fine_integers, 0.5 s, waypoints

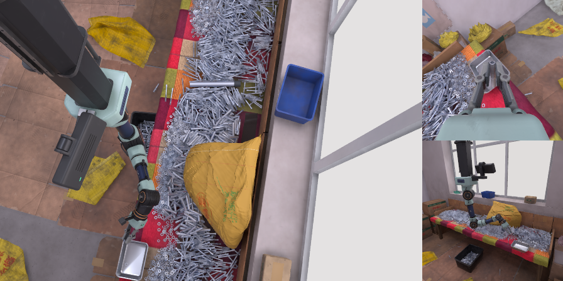R 471 87 168, 82 -33 -47, -50 -81 -31, 11. Base. Camera 339 441 1835, -22 -4 -97, -18 98 0
47098,8698,16763,24934,-9699,16122,1105,0,0,0

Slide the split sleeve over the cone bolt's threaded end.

43741,9651,17287,22718,-1857,21316,0,-16,3,0
